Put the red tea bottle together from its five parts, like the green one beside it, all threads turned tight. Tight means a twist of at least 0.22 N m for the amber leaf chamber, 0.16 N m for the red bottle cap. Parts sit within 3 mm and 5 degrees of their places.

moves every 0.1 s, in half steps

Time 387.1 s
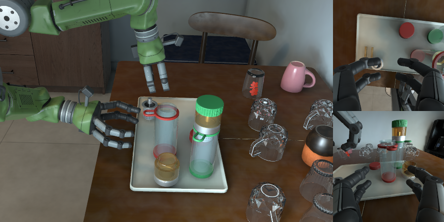C535 R483651437598517490490500401086t518449647i518551647m482551647r482449647e416591385 L501637468523597503509501400033t519525630i518476631m482476630r482524631e410586463

L487556565501484483500t500498500i500501500m500501500r500499500
L492554547501488489500
L493548532502494493500
L497538518
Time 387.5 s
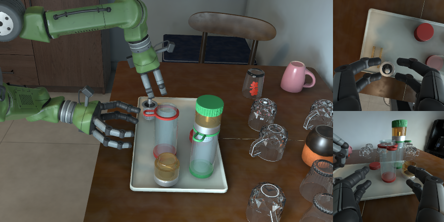C535 R483651437598517490490500401086t518449647i518551647m482551647r482449647e416591385 L499650480531595505518500402030t519523631i518477631m482477630r482522631e404589462

L497524505
L498510501
hold
hold
hold
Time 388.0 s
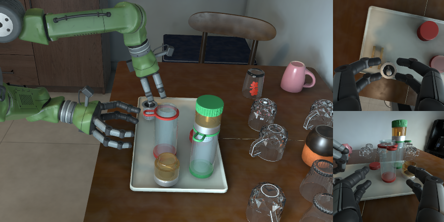C535 R483651437598517490490500401086t518449647i518551647m482551647r482449647e416591385 L499652480531595506518500402030t519523631i518477631m482477630r482522631e404590462

L501506497
L501514496
L499520496
L499520498
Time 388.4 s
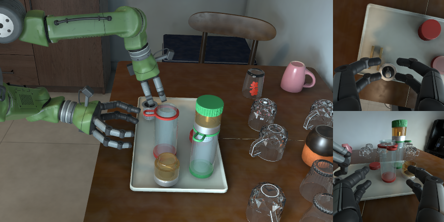C535 R483651437598517490490500401086t518449647i518551647m482551647r482449647e416591385 L500655480531595506518500402030t519523631i518477631m482477630r482522631e404591462

L497518499
L497514499
hold
hold
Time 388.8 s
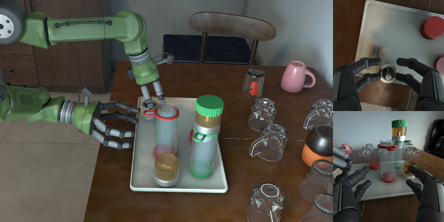C535 R483651437598517490490500401086t518449647i518551647m482551647r482449647e416591385 L500658480531595506518500402030t519523631i518477631m482477630r482522631e404591462

hold
Lt500496500i500505500m500505500r500495500
hold
Lt500496500i500505500r500495500
Lt500497500i500505500m500505500r500495500
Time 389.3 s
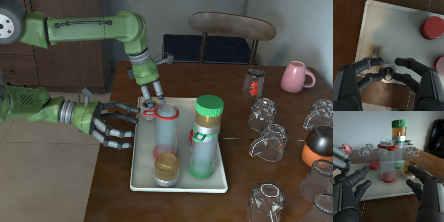C535 R483651437598517490490500401086t518449647i518551647m482551647r482449647e416591385 L500658480531595506518500402021t519519631i518482631m482482630r482518631e404591462

Lt500497500i500505500m500505500r500495500
Lt500497500i500505500r500495500
Lt500496500i500505500m500505500r500495500
Lt500496500i500505500m500502500r500498500
